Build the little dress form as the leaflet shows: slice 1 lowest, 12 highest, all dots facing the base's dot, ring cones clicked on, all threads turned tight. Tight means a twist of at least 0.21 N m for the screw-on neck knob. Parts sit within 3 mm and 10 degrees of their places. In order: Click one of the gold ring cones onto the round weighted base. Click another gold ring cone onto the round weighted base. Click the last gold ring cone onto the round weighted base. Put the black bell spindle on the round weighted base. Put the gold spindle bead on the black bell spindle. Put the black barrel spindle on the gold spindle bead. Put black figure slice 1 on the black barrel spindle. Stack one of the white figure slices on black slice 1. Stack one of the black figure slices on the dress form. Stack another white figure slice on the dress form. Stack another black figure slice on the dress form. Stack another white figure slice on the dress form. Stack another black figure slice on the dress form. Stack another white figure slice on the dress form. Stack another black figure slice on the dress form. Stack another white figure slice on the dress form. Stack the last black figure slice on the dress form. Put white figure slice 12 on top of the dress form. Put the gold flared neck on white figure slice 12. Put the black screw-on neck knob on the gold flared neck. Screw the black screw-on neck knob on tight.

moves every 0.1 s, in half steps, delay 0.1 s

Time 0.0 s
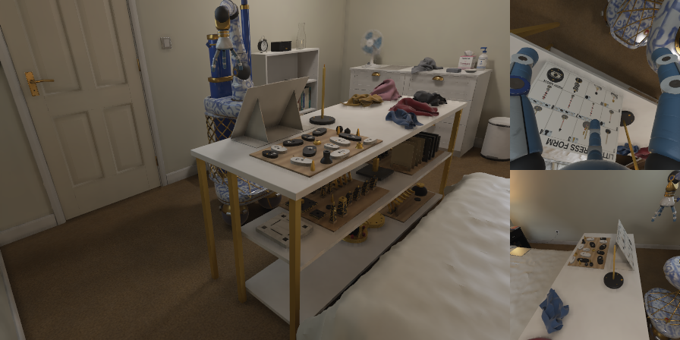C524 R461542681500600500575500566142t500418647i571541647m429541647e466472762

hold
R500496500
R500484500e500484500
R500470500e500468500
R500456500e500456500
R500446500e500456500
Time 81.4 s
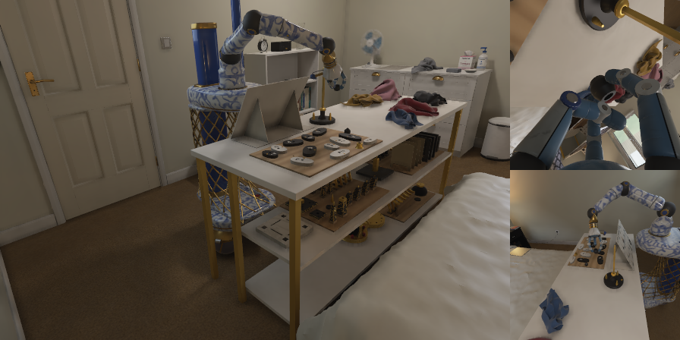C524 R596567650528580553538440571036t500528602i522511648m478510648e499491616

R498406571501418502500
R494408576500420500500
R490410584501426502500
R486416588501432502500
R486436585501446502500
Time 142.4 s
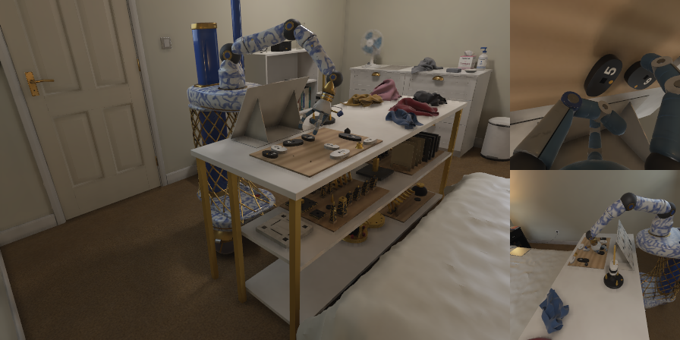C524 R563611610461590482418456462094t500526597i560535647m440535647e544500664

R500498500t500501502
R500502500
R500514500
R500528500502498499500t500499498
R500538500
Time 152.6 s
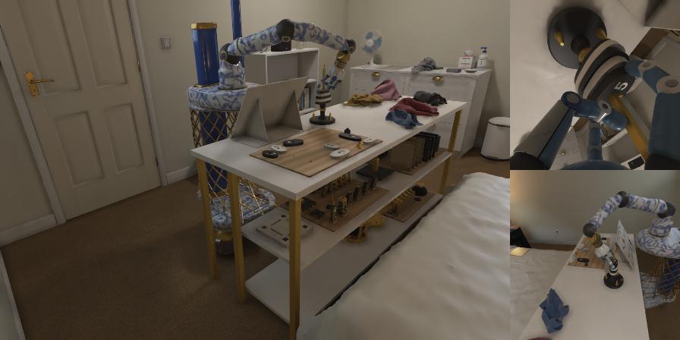C524 R593580682470590530437457565072t500528602i545525647m455525648e535501644

R500500500i514508498m486508498
Ri508505499m491505499
Ri499500500m501500500
Ri495498500m505498500
Rt500500499m506497500
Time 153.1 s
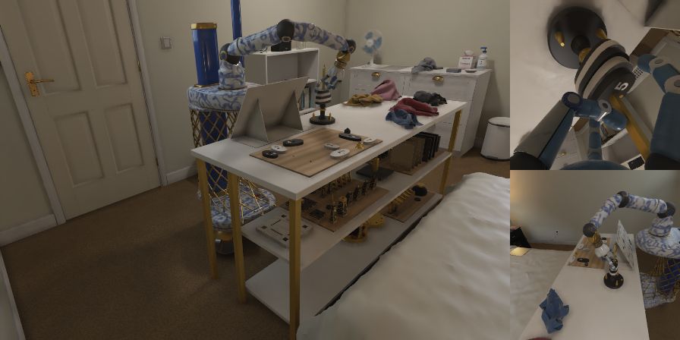C524 R593580682470590530437457565089t500528602i556531647m443532647e535501644

Ri497499500
Rt500500498
Rt500499498
hold
Rt500499498
R502498499t500499498
R509486488t500499497
R515476474500502500500
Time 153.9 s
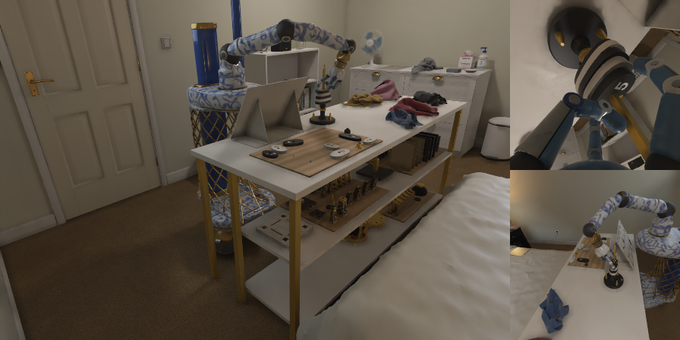C524 R593580682470590530437457565082t500527599i552530646m448530647e535501644

R513478450500512500500t500500499
R504490428500526500500
R490506406499548498500t500501501
R477518395497566500500
R470524395497578500500t500501502
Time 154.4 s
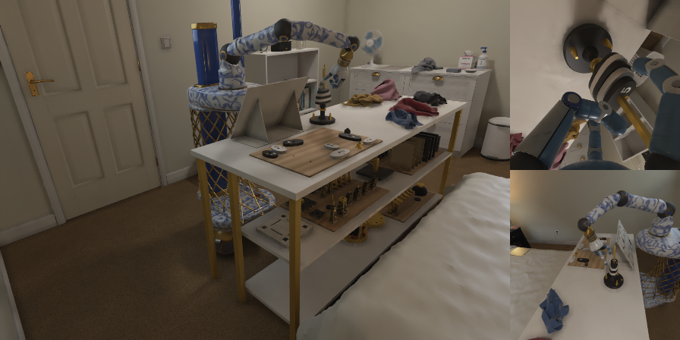C524 R595577667476591535451458576082t500527597i552530647m448530647e531500638

R469526401497586500500
R470524410499588498500t500500502
R471524414499588498500t500500502
R473524420497588500500t500500503
R475522426498588501500t500501503
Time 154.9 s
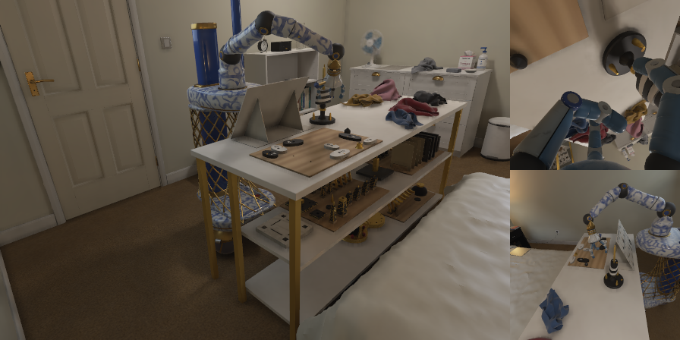C524 R589584642507592540517460590083t500528600i552530647m448530647e510491623

R475522429498588501500
R475522429498588501500
R476520431497586502500t500500499
R476520431497588502500t500499498
R478522429498588501500
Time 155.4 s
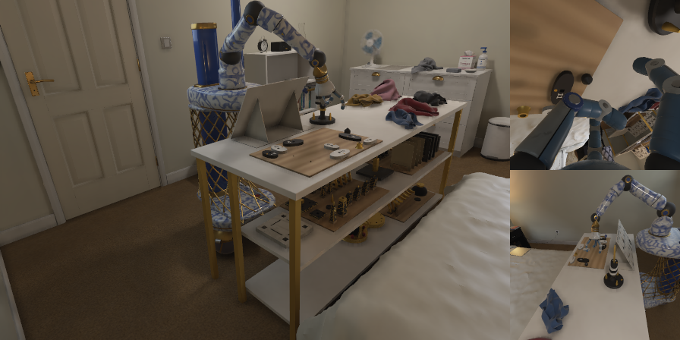C524 R583590623531593522577462551083t500529602i552530647m448530647e500481623

R478524427500588503500t500499500
R477524422500588503500t500500501
R475526419498588504500
R474530412498586504500t500501501
R474534407500584503500t500500498
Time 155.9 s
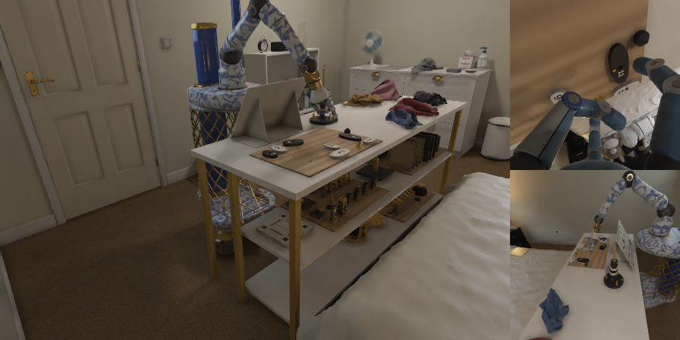C524 R577596602535593493591464480083t500528602i552530647m448530647e507476631

R475540409500574503500
R479542421498560504500
R487544445497540502500
R494540472498520501500
R497526492t500500501
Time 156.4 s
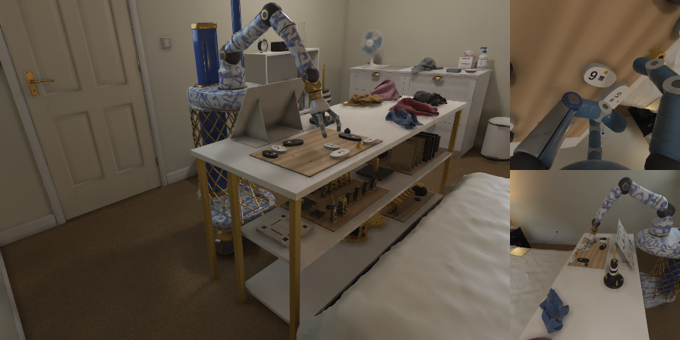C524 R571606580524594475565465432083t500528600i552530647m448530647e519485634

Rt500500502
hold
Rt500501502
Ri492495500m508496500
R500500500i487492500m514493500
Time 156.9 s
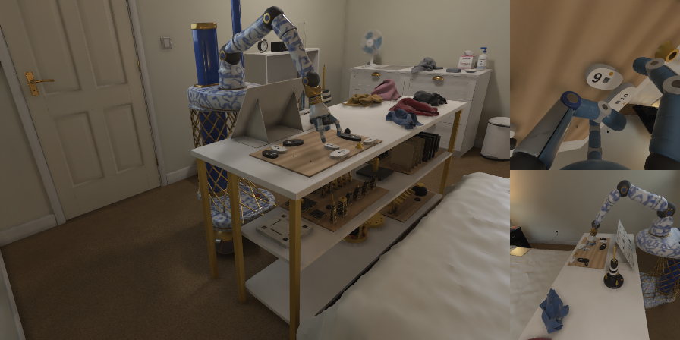C524 R570609579523594474563466431083t500528602i552530647m448530647e521488634

Rt500499498i487493500m513493500
Ri489494500m511493500
Rt500499498i493496500m507496500
Ri495497500m505497500
hold
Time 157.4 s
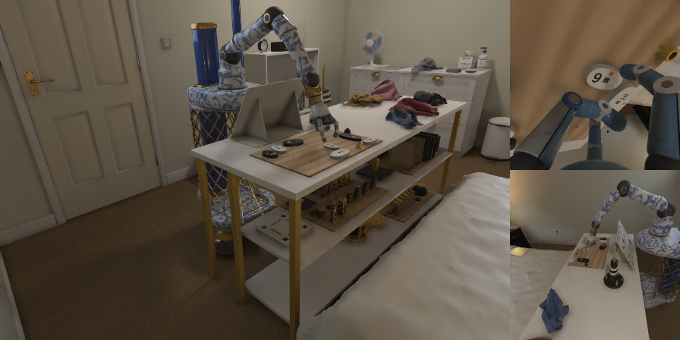C524 R570609579523594474564466431059t500528601i537521647m463521647e521488634

Rt500500501
hold
Rt500501502
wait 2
R500514500
R500530500
R500538500
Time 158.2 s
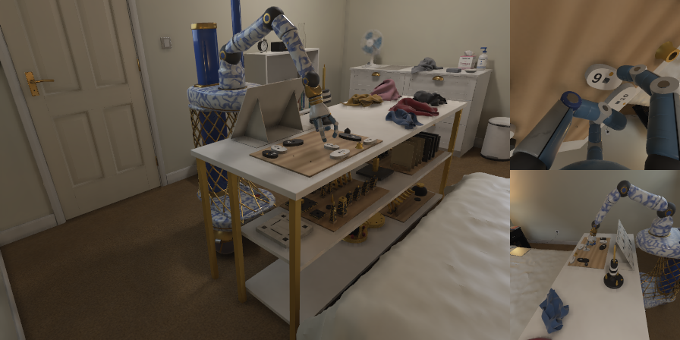C524 R570610579523594474564466431056t500529602i534520647m466520647e521489633

R500536500
R500522500
hold
hold
hold
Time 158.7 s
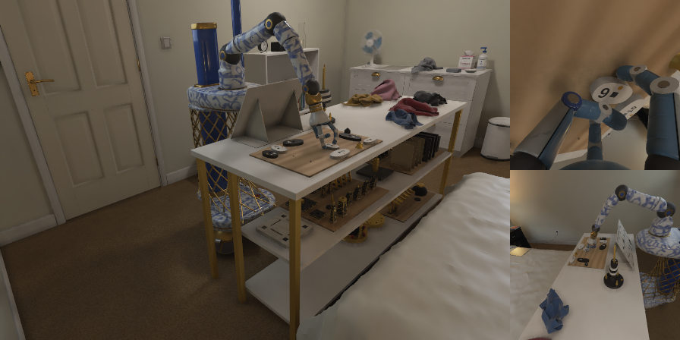C524 R570617579523594474564466431056t500529602i534520647m466520647e522494631

Ri492495500m508495500
Ri492496501
Ri492496500m508495500
Ri492496500m508496500
R500500500m506497500
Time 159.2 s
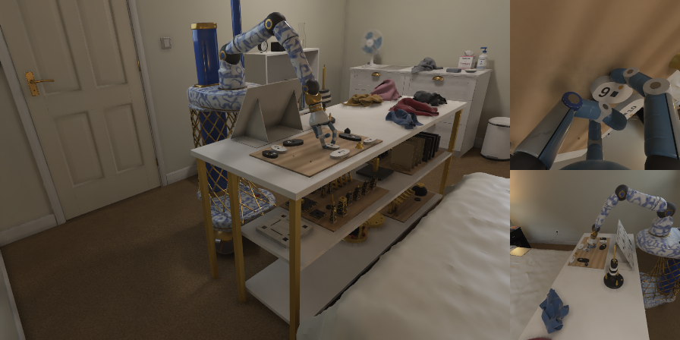C524 R570617579523594474564466431044t500529602i527516647m473515647e522494631

Ri492495499m509496499
Ri490494498m510496498
Ri488495497m511496498
Ri486495495m513496496
Ri485497495m515497495
Ri484499495m516498495
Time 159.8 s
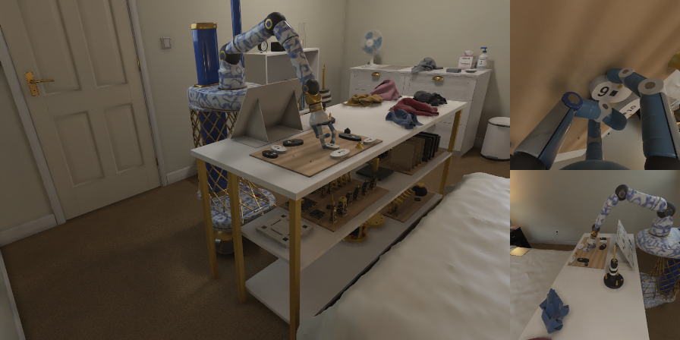C524 R570617579523594474564465431040t500529602i525511648m475512648e522494632

hold
R500498500
R500482500
R502460503
R507434522
R512416546500498500500
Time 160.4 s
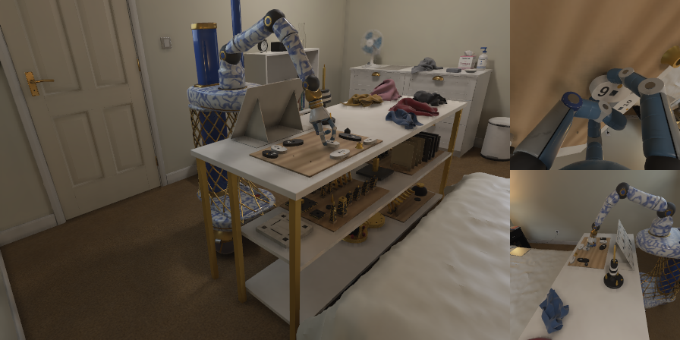C524 R571612579523594474563465431040t500529603i524512648m476513648e522491633

R512406570500490500500
R512406586500478500500
R510410594501468502500
R511414599501460502500
R512414600501452502500
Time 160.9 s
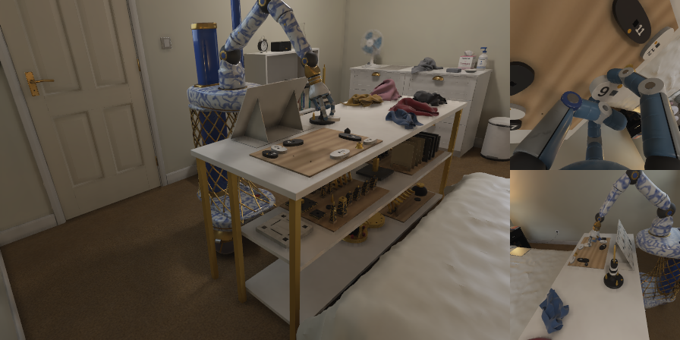C524 R573589599527594478574465443040t500529602i524512648m476513648e516470646

R510414600501446502500
R510416597501442502500
R511418599501438502500
R513418598501436502500
R511420599501436502500
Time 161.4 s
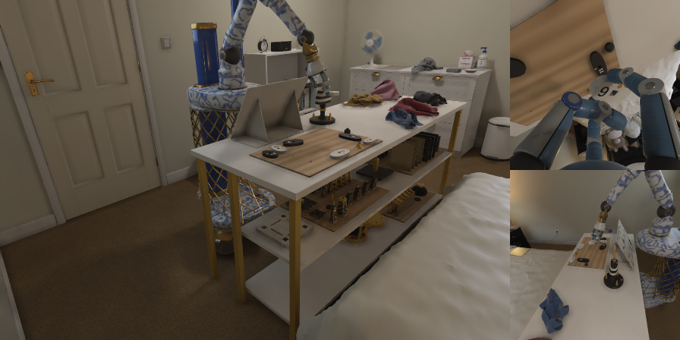C524 R576567626534594493593466485040t500529602i524512648m476513648e501455655

R512422600502436499500
R515424604502436499500
R517426607503438500500
R517428610501442502500
R516434612501446502500
